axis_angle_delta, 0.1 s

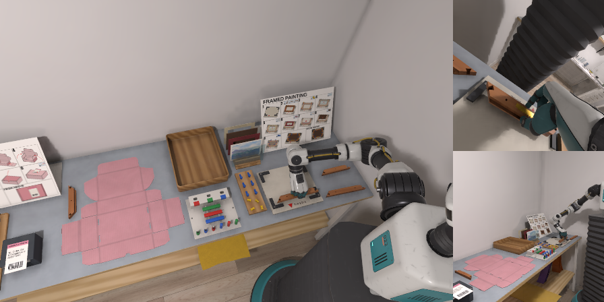R 186 -394 55, -3 5 -100, -44 90 5, 10, tips 15 29 124, 15 63 125, 7 45 63, -10 43 56, -22 42 51. Base. Camera 492 295 1292, 5 -57 -82, -98 -17 6

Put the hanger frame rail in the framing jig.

position: 0.2 0.0 0.0; gripper: 0.0; thumb: 0.2 1.6 -0.4; index: 0.2 -1.6 -0.5; middle: 0.0 0.0 0.0; ring: 0.0 -0.1 0.0; little: 0.1 -0.1 0.1
base: 0.0 0.0 0.0
